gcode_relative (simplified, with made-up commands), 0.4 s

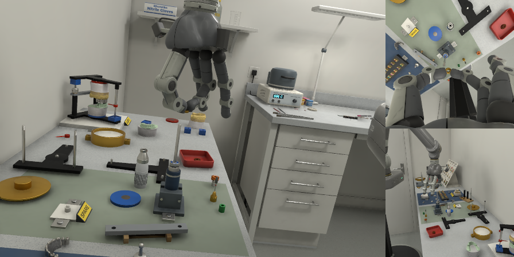R 476 -49 1060, 0 -1 -100, -34 -94 0, 7, tips 0 -19 158, 30 95 176, 0 11 160, -30 95 176. Camera 293 502 1181, 28 -92 -26, -94 -32 13

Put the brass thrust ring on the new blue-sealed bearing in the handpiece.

G91 G1 X2.0 Y11.7 Z1.1 A0.0 B0.0 C0.0 S0.0
